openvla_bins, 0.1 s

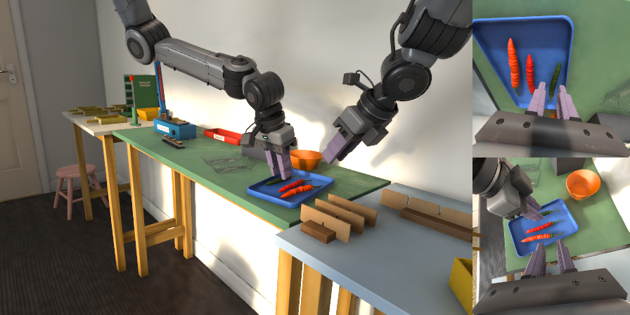R 211 -7 652, -33 63 70, 83 -15 53, 24. L 112 34 755, 25 86 45, -60 -23 76, 25. Base. Camera 276, 1 -96 -28

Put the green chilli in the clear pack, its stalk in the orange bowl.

128 128 128 128 128 128 66 129 132 130 128 128 128 67 128 128 128
